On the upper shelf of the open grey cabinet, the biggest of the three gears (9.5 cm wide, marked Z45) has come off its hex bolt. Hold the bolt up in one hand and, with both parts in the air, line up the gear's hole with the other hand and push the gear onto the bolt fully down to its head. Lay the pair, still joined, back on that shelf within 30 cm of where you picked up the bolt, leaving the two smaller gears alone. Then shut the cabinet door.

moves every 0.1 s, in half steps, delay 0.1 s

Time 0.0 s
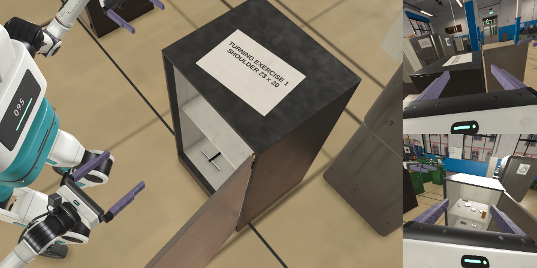C562 R441742357564520574575501434128e340759269 L449737490574508433432504426128e350771495

hold
R500504500 L500504500
R500514500e500514500 L500514500e500514500
R500528500e502530500 L500528500e500530502
R500540500e500542500 L500540500e500542500
R500548500e496544501 L500548500e499544496
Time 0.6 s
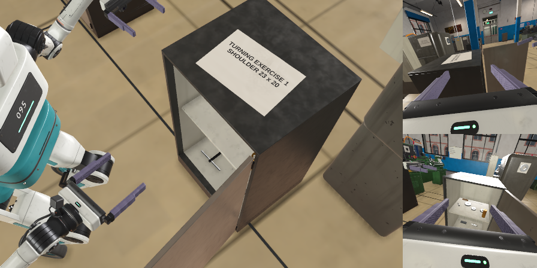C562 R441748357564520574575501434128e340765269 L449743490574508433432504426128e349776495

R500552500e494544501 L500552500e499544494
R500546500e498542500 L500546500e500542498
R500540500e500540500 L500540500e500540502
R500540500e502540500 L500538500e500540502
R500540500e502540500 L500540500e500540502
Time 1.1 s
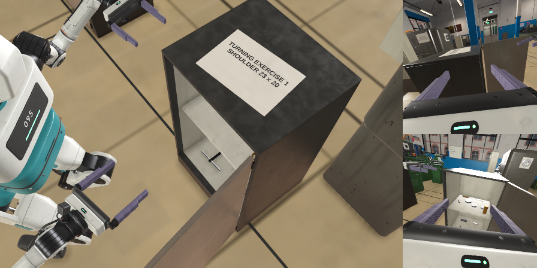C562 R441761357564520574575501434128e340776269 L449756490574508433432504426128e349788495

R500542500e500542500 L500542500e500542500
R500542500e500542500 L500542500e500542500
R500542500e500542500 L500542500e500542500
R500540500e502540500 L500540500e500540502
R500536500e502540500 L500536500e500540502
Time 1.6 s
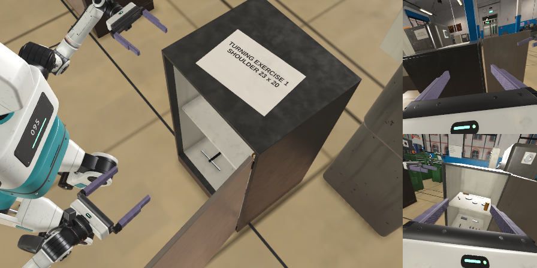C562 R441771357564520574575501434128e340786269 L449766490574508433432504426128e349797495

R500528500e506538499 L500528500e503536505
R500516500e506524499 L500516500e501524506
hold
hold
hold
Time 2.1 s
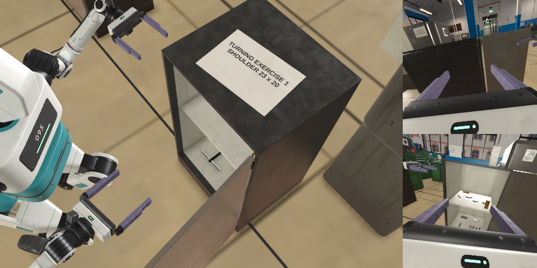C562 R441776357564520574575501434128e341793269 L449771490574508433432504426128e350805495

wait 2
L500502500
L502506500504500499500
L506514499508500498500
L507522496514500499500
L509532496520498497500
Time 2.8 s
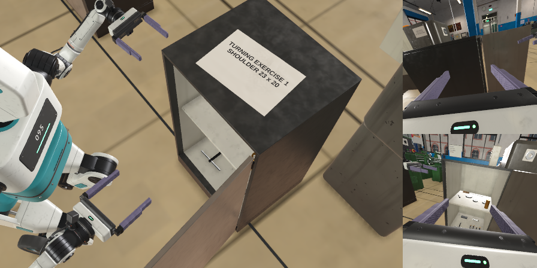C562 R441776357564520574575501434128e340793269 L450773490574509433432506427128e350805495

L511542495526500496500
L511552495532500494500
L513560495537502493500
L513568493544504493500
L511574493549506492500
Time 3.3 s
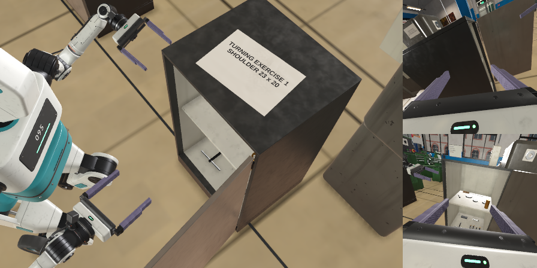C562 R441776357564520574575501434128e340793269 L453787489574525438433532433128e348806493

L507580494555510490500
L505584495559514489500
L501586498564518490500
L498590499568522491500
L494590500572528490500e486502493
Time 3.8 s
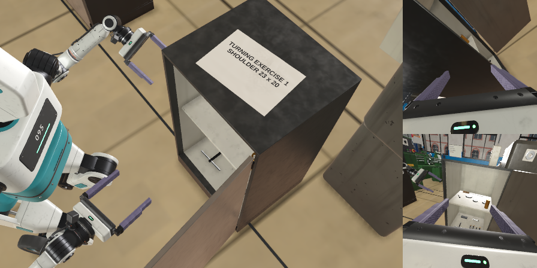C562 R441776357564520574575501434128e340793269 L455809487571549449432567470128e344806492

L490588501574534490500e489504488
L486584501574540490500e487502489
L484580504576544491500e485502489
L483576504576548491500e485502489
L479570505577554493500e482502488
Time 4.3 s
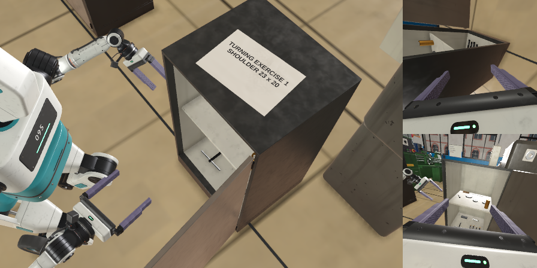C562 R441776357564520574575501434128e340793269 L452833488562572469443568545128e340807489

L479562507577558495500e484502487
L479554507576560497500e484502487
L479546505574562498500e482500488
L481536505572564500500e483500488
L483530504571566503500e484500487
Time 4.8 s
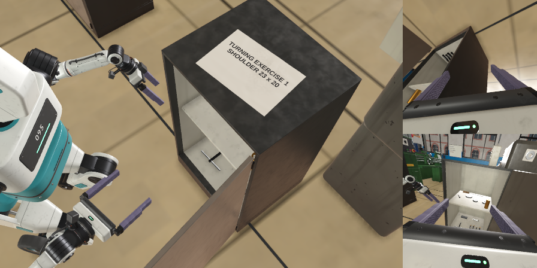C562 R441776357564520574575501434128e340793269 L446848489554584493489515598128e336807485

L486522503569566503500e484500487
L488514503567564504500e484502487
L490508501563562505500e484502487
L491504498560560508500e484500487
L495498495558556508500e486498487
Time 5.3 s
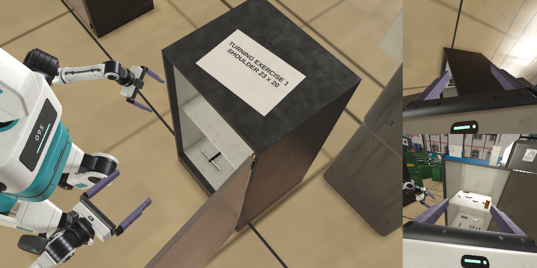C562 R441777357564520574575501434128e341793269 L443852490553584513542461582128e332807483

L497494495555552507500e487498489
L497492495551550508500e487500489
L498488492548546509500e487500491
L500486492543540508500e489498490
L500486492539536507500e490498492
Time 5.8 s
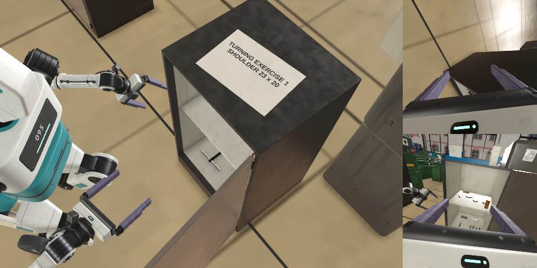C562 R441776357564520574575501434128e340793269 L442850488558577528575437519128e328807479

L500486492534532506500e490498492
L499488494531526507500e492500494
L500488494524522506500e494500493
L500490494519518503500e495498495
L501492496515512502500e495498497
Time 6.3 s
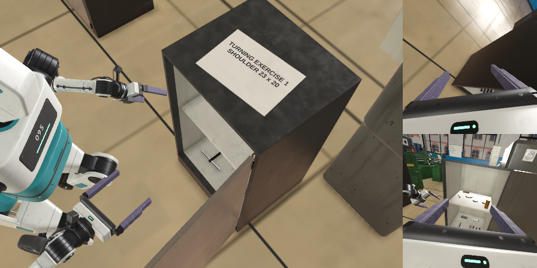C562 R441776357564520574575501434128e340793269 L442846486562571534579441480128e326806478

L500496498509508502500e498500499
L500498500504504501500
hold
hold
hold
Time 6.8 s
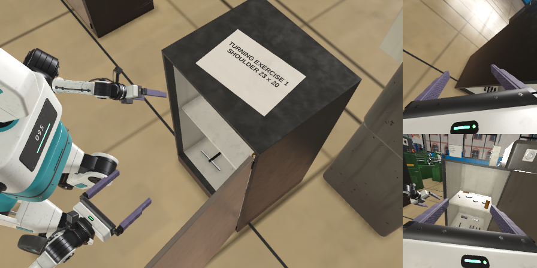C562 R441776357564520574575501434128e341793269 L441845486563570535578444472128e326806477

L505500480502498501460
L510500456505498503460
L514496433505500505460
L518494417506498507500
L526490409506498509500
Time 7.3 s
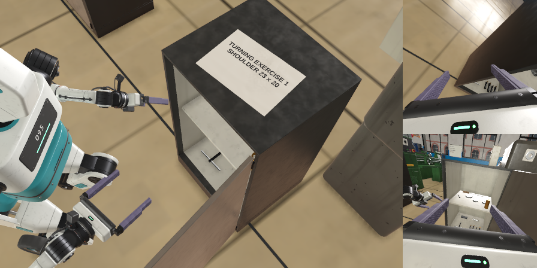C562 R441776357564520574575501434128e341793269 L444845472560570539580448471107e334814468

L538486412507498511460e586544423
L555482424507498513460e606538422
L571480437507498513471
L581476455505496513500
L589474475505496513500
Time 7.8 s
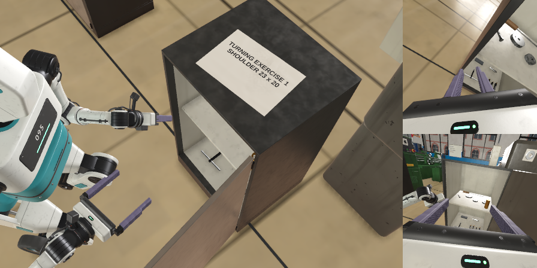C562 R441776357564520574575501434128e340793269 L458840454551573545586458470038e357822452

L593474499506496515500
L591474518504496516500
L589474533504496516500
L584478547504496516500
L580484556504498516500
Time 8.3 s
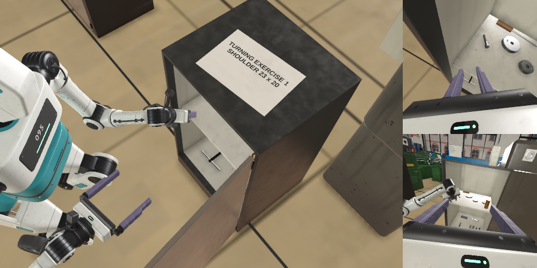C562 R441776357564520574575501434128e340793269 L485833459536578552593475472038e397815444

L580486562504498516500
L577490567504498516500
L575494568504500516500
L571500569501500514500
L565504570501500514500
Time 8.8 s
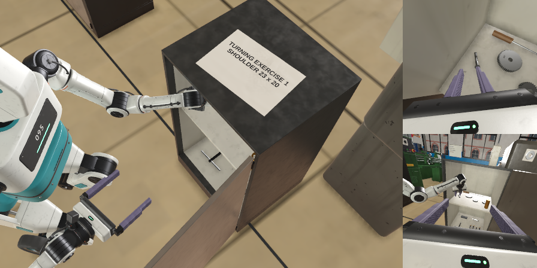C562 R441776357564520574575501434128e340793269 L505831476522581555596492474038e420799449

L551510561501502512500
L535514549500502508500
L518512531
L508506515500500500500
L503502505
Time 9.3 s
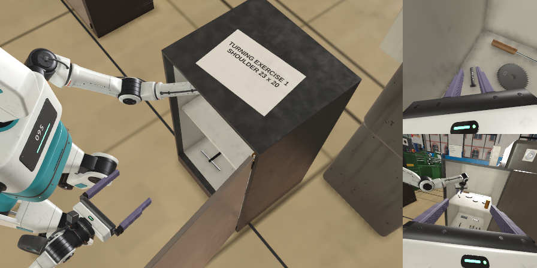C562 R441776357564520574575501434128e340793269 L513833487515582555596500473038e428788452

hold
hold
hold
L504516499500502500500
L505530497
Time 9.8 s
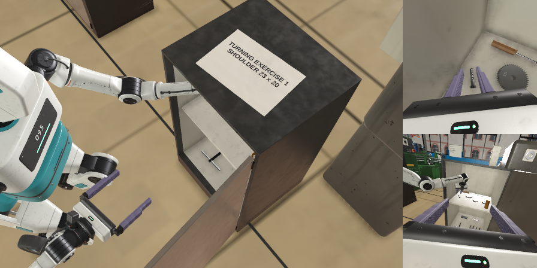C562 R441776357564520574575501434128e340793269 L514835488516582555596500473038e429787453

L503534497500502502500
L502528500
L500516500
hold
L500500500
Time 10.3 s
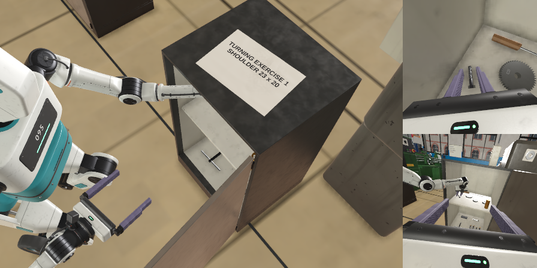C562 R441776357564520574575501434128e340793269 L514840487515582555596501472038e429787452

hold
L500500500500500500462
hold
hold
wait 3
L500498500
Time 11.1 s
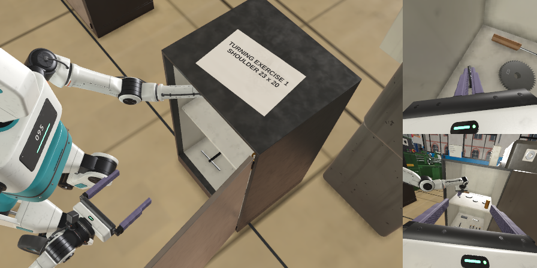C562 R441776357564520574575501434128e340793269 L514840487516582555596500472008e429787452

L500484500
L500470500
L500464500
L500470500
L500482500
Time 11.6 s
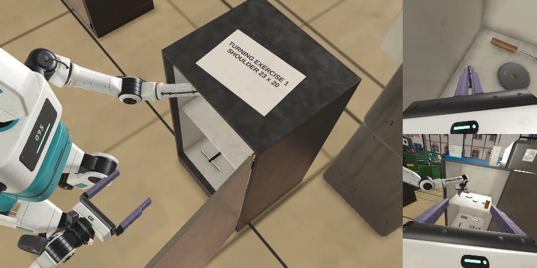C562 R441776357564520574575501434128e340793269 L514835487516582555596500472008e429787452

L500494500
hold
hold
R503506505505498505460 L498496484499506496500
R508512515509494512460 L494492467498512492500
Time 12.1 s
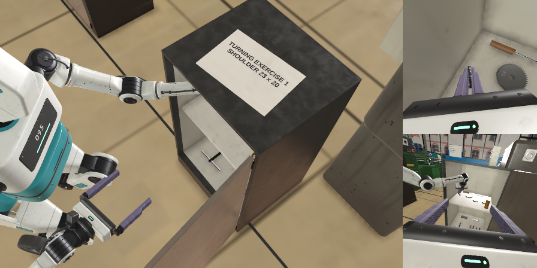C562 R441777357564520574576501434128e340793269 L514833487516582555596500472008e429786453

R512518522515490517460 L489490449496518491500e463550485
R515522527518488522500 L485486440493522489500
R516526531520488524460 L478482437491524490500
R517526533521486526460 L477482440491526488500
R516526531521486526500 L477480440491526488500
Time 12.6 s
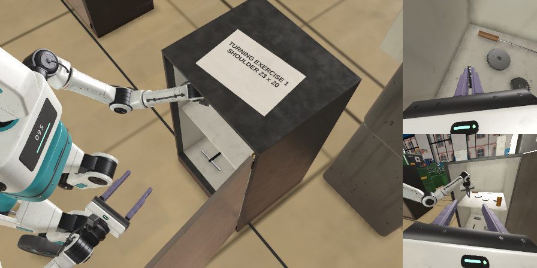C562 R445782364552518583579526445065e348798273 L510829472535582545588488454008e419800450

R516524531521486526500 L477480440489526488500
R517524533519486526500 L475478442489528488500
R517524533519486526500 L474478445489528488500
R516524531519488526500 L475478442489526488500
R518522531519488526500 L475478442489526488500e463524493
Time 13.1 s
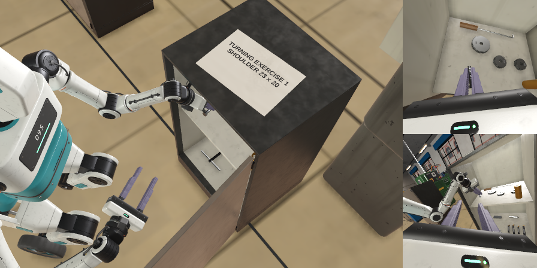C562 R450790374535511593574557466050e360805284 L502822454555580523569472433008e404811450

R518522531519486526500 L473476443487526489500e463522493
R518522531519486526500 L473476443487526489500e465518499
R518520531519486526500 L473476443489528488500e467516500
R518520531519486528500 L473474443489528488500e467516500
R518520531519486528500 L473474443487526489500e469514500
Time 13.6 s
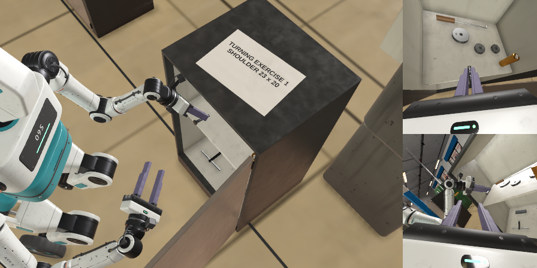C562 R455795382520499598560579488050e370808295 L495816439567574499546457422008e394816450

R516518531519488526500 L471474443487526489500e471512499
R517518533517488527500 L471474443487528489500e473512501
R519518532518486529500 L471472443487528489500e475510500
R518516531518486529500 L472472445487526489500e475508500
R516516531517488527500 L472472445487526489500e475508500
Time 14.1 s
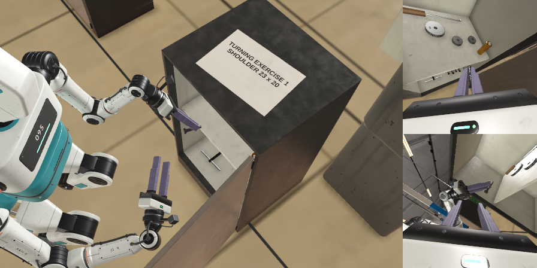C562 R460800391508485599537592511050e381808308 L487808423571565472521443420008e387819449

R517516533517488527500 L472472445487526489500e479508499
R516516531517488527500 L472474447487524489500e481506499
R515514527515490525500 L477478456489520490500e484504500
R512510522512492522500 L481482468492516494500e490502501
R508506516508494515500 L486488479495512495500e494502501
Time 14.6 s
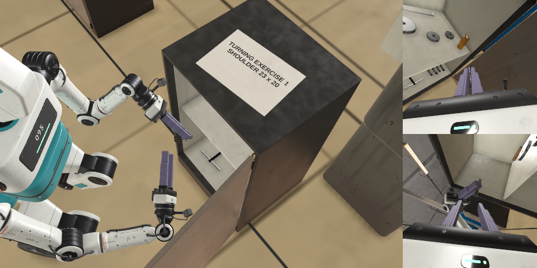C562 R464804399503471596513595528050e390804320 L480802411569554452499435424008e383820449

R505506511504496509500 L493492487495508497500
L497496495
R502502501
L500500498
hold
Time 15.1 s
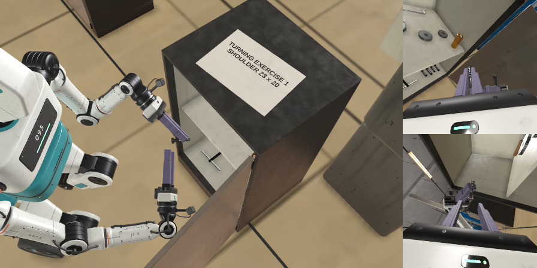C562 R464805400503469595508595530050e392803323 L479801409568552448496433426008e382820449

L500500500
hold
R500498502500500502484
R501494518499500502500
R501488537496500501500
R501486543
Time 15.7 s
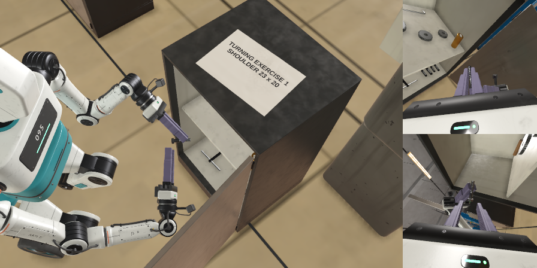C562 R465803404503471596507595529034e392803324 L479801409568552449496433426008e382820449

R502488541
R501492529
R500496515
R501500504
R500500502
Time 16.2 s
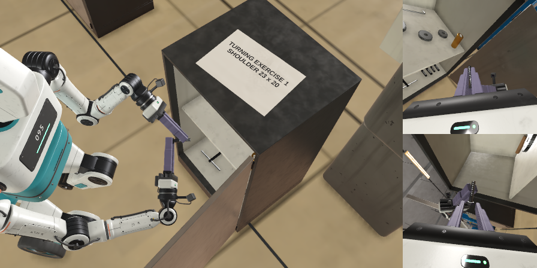C562 R465801411503471596507596529034e393803327 L479801409568552449496433426008e382820449

hold
hold
R500500500500500500466
hold
hold
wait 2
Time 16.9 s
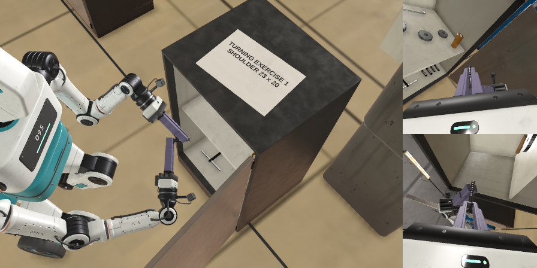C562 R465801411503471596507596529017e393803327 L479801409568552449496433426008e382820449

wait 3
L500500500500500500540
L500500500500500500540
L500500500500500500540
L500500500500500500540
L500500500500500500540
L500500500500500500540
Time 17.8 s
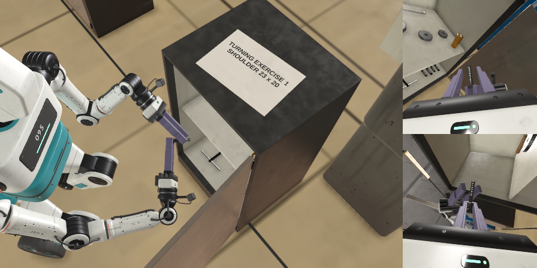C562 R465801411503471596507596529017e393803327 L479801409568552449496433426048e382820449

L500500500500500500540
L500500500500500500531
hold
hold
R501506496499502496500 L501496504
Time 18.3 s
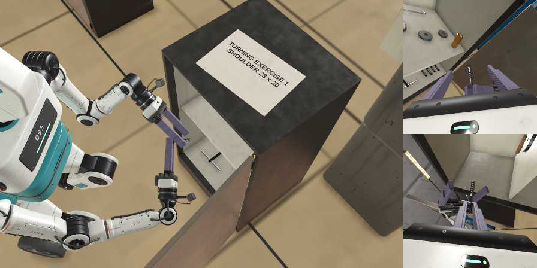C562 R465801411503471596507596529017e393803327 L479801409568552449496433426107e382820449

R505518486496504491500 L503490512
R508524483492506484500 L514492521502496500500
R512522489488508476500 L527500526506490499500
R514516497484508471500 L542512528510486498500e514496497
R515514500484510469500 L552522526510484498500e514496490
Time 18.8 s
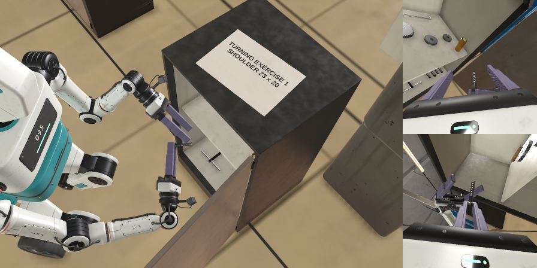C562 R467806408504479598526595519017e394802325 L485801414571554455500436423107e386819451

R515512502484510469500 L558528526512482499500e516494492
R517512502484510469500 L557528529513482501500e519494495
R519512501483510467500 L556526533513482501500e524492498
R519514501483510467500 L555524538515484500500e527490499
R518514499484510469500 L553522540515484502500
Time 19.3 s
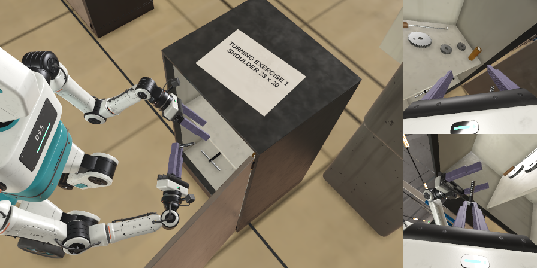C562 R472810408509493599554584501017e394801323 L500808423577558474513446417107e392817449

R518514499486510469500 L550522543516486504500
R520514499486510469500 L549522545516486504500
R521512501484510469500 L549522545514486505500
R521512501483510467500 L547522546514486505500e532484498
R521514501483508467500 L545524546516486504500e532484496
